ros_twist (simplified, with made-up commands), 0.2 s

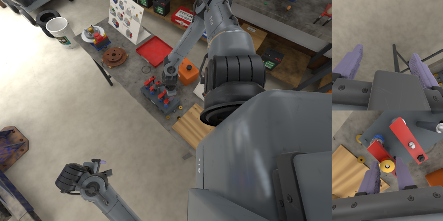R 179 -503 170, 0 0 -100, 34 -94 0, 32. L 463 -8 302, 0 0 -100, 0 -100 0, 94. Base. Head -85 68. Camera 165 -57 1020, 3 -37 -93, -100 -9 0

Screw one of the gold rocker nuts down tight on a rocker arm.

right_twist: {linear: {x: 0.000, y: 0.000, z: 0.000}, angular: {x: 0.00, y: 0.00, z: 0.00}}
right_gripper: {position: 0.000}
left_twist: {linear: {x: 0.000, y: 0.000, z: 0.000}, angular: {x: 0.00, y: 0.00, z: 0.00}}
left_gripper: {position: 0.094}
cmd_vel: {linear: {x: 0.000, y: 0.000}, angular: {z: 0.00}}
head: {pan: 0.00, tilt: 0.00}
